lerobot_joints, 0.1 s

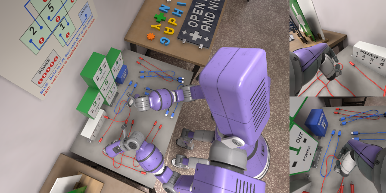R joints 47 11 -34 101 -3 -102 149, 536 -109 64, 59 32 -74, -16 -85 -50, 0, tips 18 36 106, 19 57 107, 6 43 75, -10 40 66. L joints 40 12 -26 108 -21 -89 86, 547 156 95, 38 -17 -91, -55 -83 -8, 0, tips 18 -36 107, 19 -58 108, 6 -43 75, -10 -40 66. Torso joints 441. Base. Camera 329 189 1094, 11 -34 -93, -96 -29 -1
{"right_j1.pos": 47.1, "right_j2.pos": 11.5, "right_j3.pos": -33.8, "right_j4.pos": 100.9, "right_j5.pos": -3.2, "right_j6.pos": -102.3, "right_j7.pos": 148.5, "right_grip.pos": 0, "right_thumb_x.pos": 17.6, "right_thumb_y.pos": 36.3, "right_thumb_z.pos": 106.2, "right_index_x.pos": 18.6, "right_index_y.pos": 57.4, "right_index_z.pos": 107.4, "right_middle_x.pos": 6.4, "right_middle_y.pos": 43.1, "right_middle_z.pos": 74.6, "right_ring_x.pos": -10.0, "right_ring_y.pos": 40.1, "right_ring_z.pos": 66.0, "left_j1.pos": 40.1, "left_j2.pos": 11.6, "left_j3.pos": -25.7, "left_j4.pos": 108.3, "left_j5.pos": -21.4, "left_j6.pos": -89.0, "left_j7.pos": 86.0, "left_grip.pos": 0, "left_thumb_x.pos": 17.6, "left_thumb_y.pos": -35.8, "left_thumb_z.pos": 106.7, "left_index_x.pos": 18.9, "left_index_y.pos": -58.0, "left_index_z.pos": 108.1, "left_middle_x.pos": 6.4, "left_middle_y.pos": -43.4, "left_middle_z.pos": 74.6, "left_ring_x.pos": -10.0, "left_ring_y.pos": -40.2, "left_ring_z.pos": 66.3, "t1.pos": 441.4, "forward.pos": 0.0, "left.pos": 0.0, "turn_left.pos": 0.0}

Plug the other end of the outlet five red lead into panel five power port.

{"right_j1.pos": 47.2, "right_j2.pos": 11.5, "right_j3.pos": -33.6, "right_j4.pos": 100.4, "right_j5.pos": -3.0, "right_j6.pos": -101.7, "right_j7.pos": 148.5, "right_grip.pos": 0, "right_thumb_x.pos": 17.6, "right_thumb_y.pos": 36.2, "right_thumb_z.pos": 105.9, "right_index_x.pos": 18.5, "right_index_y.pos": 57.7, "right_index_z.pos": 107.5, "right_middle_x.pos": 6.4, "right_middle_y.pos": 43.1, "right_middle_z.pos": 74.6, "right_ring_x.pos": -9.8, "right_ring_y.pos": 40.1, "right_ring_z.pos": 66.6, "left_j1.pos": 46.6, "left_j2.pos": 8.9, "left_j3.pos": -29.4, "left_j4.pos": 94.7, "left_j5.pos": -24.3, "left_j6.pos": -91.0, "left_j7.pos": 101.0, "left_grip.pos": 0, "left_thumb_x.pos": 17.7, "left_thumb_y.pos": -35.8, "left_thumb_z.pos": 106.8, "left_index_x.pos": 18.9, "left_index_y.pos": -58.2, "left_index_z.pos": 108.2, "left_middle_x.pos": 6.3, "left_middle_y.pos": -43.4, "left_middle_z.pos": 74.6, "left_ring_x.pos": -10.0, "left_ring_y.pos": -40.2, "left_ring_z.pos": 66.4, "t1.pos": 441.9, "forward.pos": -0.1, "left.pos": 0.2, "turn_left.pos": 0.0}
